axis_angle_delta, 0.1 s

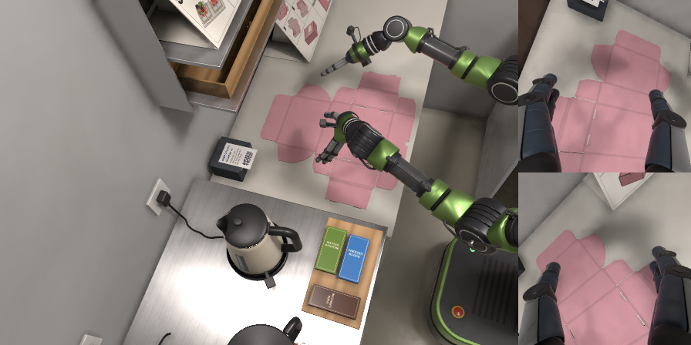R 782 -357 166, 56 -14 -82, -50 -84 -20, 126, tips 0 -75 146, 12 74 147, -12 74 147. L 742 -71 166, 57 -4 -82, 21 -96 20, 126, tips 0 75 145, 12 -74 147, -12 -74 147. Base. Camera 471 605 1386, 30 -36 -88, -91 -38 -16

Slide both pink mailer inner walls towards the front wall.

right position: 0.0 0.0 -2.6; thumb: 0.0 0.0 0.0; index: 0.0 0.0 0.0; middle: 0.0 0.0 0.0
left position: 0.0 0.0 -2.6; index: 0.0 0.0 0.0; middle: 0.0 0.0 0.0
base: 0.0 0.0 0.0
